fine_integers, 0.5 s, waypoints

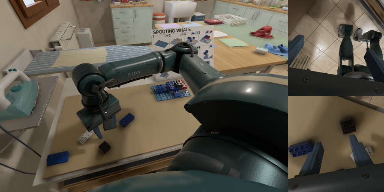R 352 -144 925, 0 -1 -100, -1 100 -1, 47. L 301 282 1125, 0 0 -100, 0 -100 0, 110. Base. Head -45 43. Camera 88 -58 1308, 52 -52 -68, -71 -71 0
35193,-14372,92533,-103,31368,-145,4747,30073,28224,112507,-31411,1,1,11000,0,0,0,-7868,7433

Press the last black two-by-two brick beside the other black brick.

35231,-11416,89935,-1055,31368,-6,4747,30060,28187,112527,-31417,1,-4,11000,-4,1,1,-7864,7432
